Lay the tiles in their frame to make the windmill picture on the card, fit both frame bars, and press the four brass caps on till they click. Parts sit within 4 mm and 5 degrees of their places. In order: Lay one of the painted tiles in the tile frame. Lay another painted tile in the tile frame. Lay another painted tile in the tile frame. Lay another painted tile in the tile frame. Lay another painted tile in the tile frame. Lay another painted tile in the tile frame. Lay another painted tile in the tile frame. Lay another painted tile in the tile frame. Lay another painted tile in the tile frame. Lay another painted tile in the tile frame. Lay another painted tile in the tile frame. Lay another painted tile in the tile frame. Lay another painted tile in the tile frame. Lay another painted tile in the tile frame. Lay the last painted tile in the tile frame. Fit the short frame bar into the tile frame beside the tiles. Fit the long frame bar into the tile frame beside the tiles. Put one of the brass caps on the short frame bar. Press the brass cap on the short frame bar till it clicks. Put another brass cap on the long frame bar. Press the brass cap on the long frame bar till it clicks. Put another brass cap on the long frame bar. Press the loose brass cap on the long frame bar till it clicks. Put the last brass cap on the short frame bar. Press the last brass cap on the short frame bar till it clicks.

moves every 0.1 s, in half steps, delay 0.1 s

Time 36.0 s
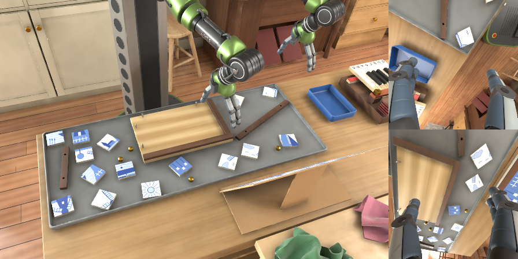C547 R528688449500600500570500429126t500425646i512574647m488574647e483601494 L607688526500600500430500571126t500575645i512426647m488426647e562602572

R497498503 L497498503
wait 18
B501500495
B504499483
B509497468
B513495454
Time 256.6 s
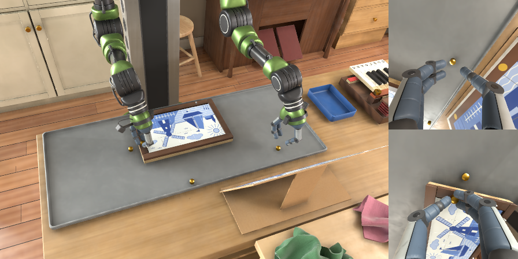C547 R464720439497600504435495576006t500488644i512510646m488511646e425668532 L588716446496600504565505424026t500522646i512479647m488479646e544656537

R501506502
hold
Rt500504499i500496499m500497499
R498498501t500501500i500499500m500499500
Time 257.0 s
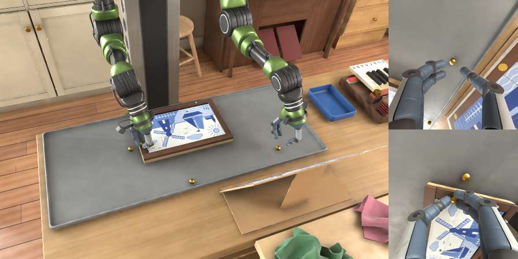C547 R464721439497600504435495576006t500488644i512510646m488511646e425668532 L588716446496600504565505424026t500522646i512479647m488479646e544656537

Rt500499500i500501500m500501500
R498496501t500498500i500502500m500502500
R499494503t500497500i500503500m500503500
R499488503t500496500i500504500m500504500
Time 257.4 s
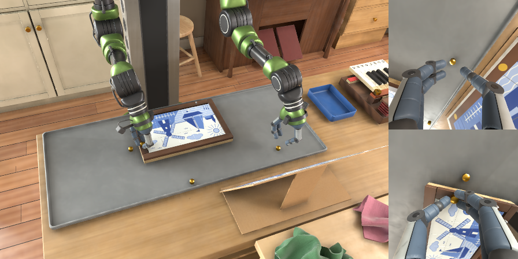C547 R464720439497600504435495576010t500486645i512511647m488513646e425668532 L588716446496600504565505424026t500522646i512479647m488479646e544656537

R499482503t500495500i500508500m500506500
R501478502i500506500m500504500
R500480500
R500486500t500499501i500502500m500501501
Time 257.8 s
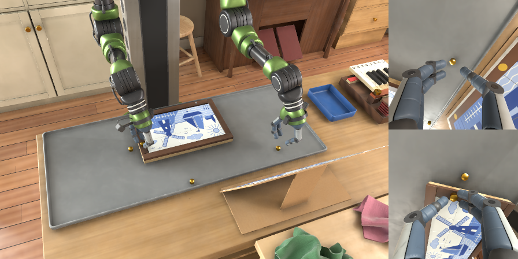C547 R464717439497600504435495576021t500481645i512518647m488518646e425668532 L588716446496600504565505424026t500522646i512479647m488479646e544656537

Rt500499501
hold
R499498503
hold
Rt500505500i500496500m500495500
R499498504497500497500t500506500i500495500m500494500
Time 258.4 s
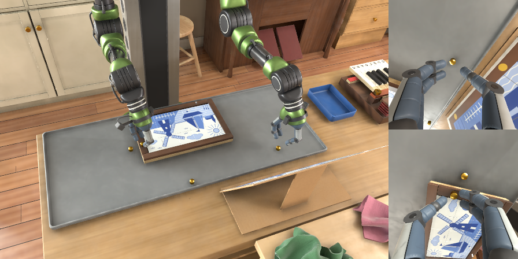C547 R464716439497600504435495576023t500480646i512519647m488519647e425668532 L588716446496600504565505424026t500522646i512479647m488479646e544656537

R498496507492500494500t500506500i500495500m500494500
R498498507t500506500i500495500m500494500
Rt500506500i500495500m500494500
R499502503t500506500i500495500m500494500
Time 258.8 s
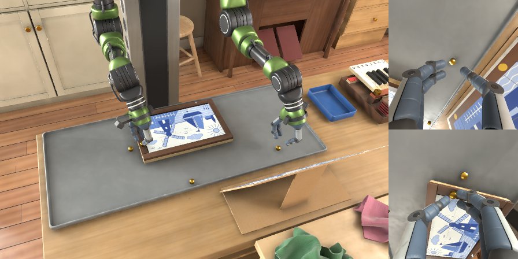C547 R464716439499600500435499576008t500487646i512513647m488512647e424668534 L588716446496600504565505424026t500522646i512479647m488479646e544656537

R499506503t500506500i500495500m500494500
R499510503i500495500m500495500
R499512503i500495500
R499512503t500503498i500498499m500497498 L499498503
